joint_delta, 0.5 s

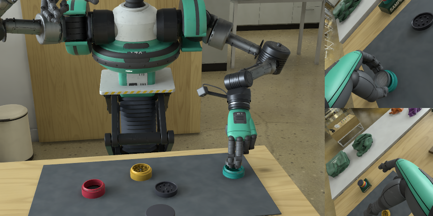R joints 109 59 -52 124 -109 95 -46, 491 -150 455, 55 65 -52, 65 -73 -22, 96, tips 15 -12 123, 24 105 124, 6 106 125, -10 40 66, -22 39 60. L joints 52 63 -50 111 49 -62 36, 547 251 45, 0 1 -100, -99 15 0, 38, tips 14 -18 124, 24 -71 125, 6 -72 125, -10 -42 56, -22 -42 51. Torso joints 202. Camera 1527 -17 590, -93 7 -36, 8 100 -1

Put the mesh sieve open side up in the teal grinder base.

Rt500500500i500500500m499500500r500500500l500500500 L491494493495474509506486t501485497i499507498m500509498r500500500l501501500
